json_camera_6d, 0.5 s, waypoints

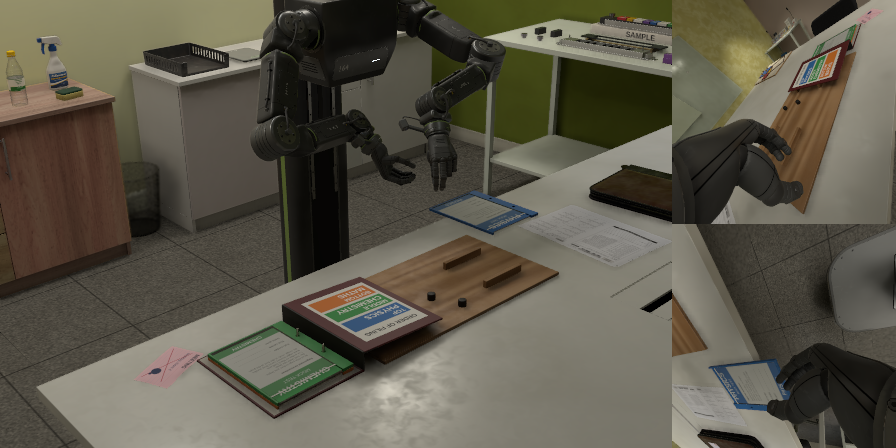R 200 -138 2298, 94 19 -28, -5 90 44, 22, tips 12 22 105, 18 56 105, 3 56 105, -11 57 102, -23 58 92. L 245 -98 2091, 4 94 33, -10 -33 94, 34, tips 12 -16 104, 20 -63 106, 5 -63 105, -8 -34 56, -18 -33 50. Base. Camera 920, -3 -91 -41
{"right": {"position": [0.200, -0.138, 2.298], "rotation": [-0.336, 0.400, -0.853, -0.050, 0.897, 0.440], "gripper": 0.022, "thumb": [0.012, 0.022, 0.105], "index": [0.018, 0.056, 0.105], "middle": [0.003, 0.056, 0.105], "ring": [-0.011, 0.057, 0.102], "little": [-0.023, 0.058, 0.092]}, "left": {"position": [0.245, -0.098, 2.091], "rotation": [-0.994, 0.073, -0.080, -0.100, -0.325, 0.940], "gripper": 0.034, "thumb": [0.012, -0.016, 0.104], "index": [0.020, -0.063, 0.106], "middle": [0.005, -0.063, 0.105], "ring": [-0.008, -0.034, 0.056], "little": [-0.018, -0.033, 0.050]}, "base": [0.000, 0.000, 0.000]}

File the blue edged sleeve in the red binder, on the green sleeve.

{"right": {"position": [0.251, -0.056, 2.332], "rotation": [-0.332, 0.401, -0.854, 0.038, 0.910, 0.413], "gripper": 0.022, "thumb": [0.012, 0.022, 0.105], "index": [0.018, 0.056, 0.105], "middle": [0.003, 0.056, 0.105], "ring": [-0.011, 0.057, 0.102], "little": [-0.023, 0.058, 0.092]}, "left": {"position": [0.245, -0.098, 2.091], "rotation": [-0.994, 0.073, -0.080, -0.100, -0.326, 0.940], "gripper": 0.035, "thumb": [0.012, -0.016, 0.104], "index": [0.020, -0.063, 0.106], "middle": [0.005, -0.063, 0.105], "ring": [-0.009, -0.034, 0.056], "little": [-0.018, -0.033, 0.051]}, "base": [0.000, 0.000, 0.000]}
